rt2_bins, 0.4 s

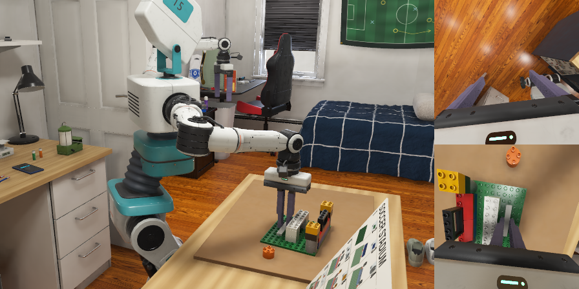R 259 -520 38, 0 0 -100, -62 79 0, 14. L 477 402 267, 0 0 -100, 0 -100 0, 128. Base. Camera -394 -1460 610, 40 88 -28, 91 -41 1

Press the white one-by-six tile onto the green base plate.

0 128 128 121 128 128 128 255 128 128 128 128 128 128 0 128 128 128
